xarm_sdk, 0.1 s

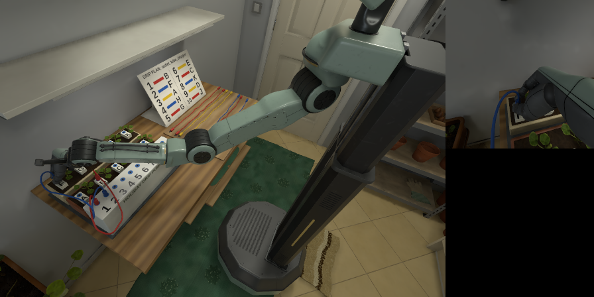R 779 519 929, 26 46 -85, 87 -50 0, 0, tips 20 44 148, 25 69 150, 9 54 75, -14 52 67. Base. Camera 78 675 1613, 27 -64 -72, -88 -47 9
arm.set_servo_cartesian([778.8, 519.1, 929.1, -180.0, -31.8, 60.1])
arm.set_gripper_position(0)
arm.move_thumb(20.1, 44.0, 148.2)
arm.move_index(25.5, 69.2, 150.2)
arm.move_middle(8.7, 54.3, 75.3)
arm.move_ring(-13.7, 52.1, 67.0)
base.move(0.0, 0.0, 0.0)

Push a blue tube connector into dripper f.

arm.set_servo_cartesian([779.2, 518.7, 932.2, -180.1, -32.0, 60.2])
arm.move_thumb(23.3, 69.7, 138.2)
arm.move_index(26.5, 44.2, 139.2)
arm.move_middle(8.7, 54.4, 75.2)
arm.move_ring(-13.7, 52.2, 66.9)
base.move(-0.1, 0.0, 0.0)
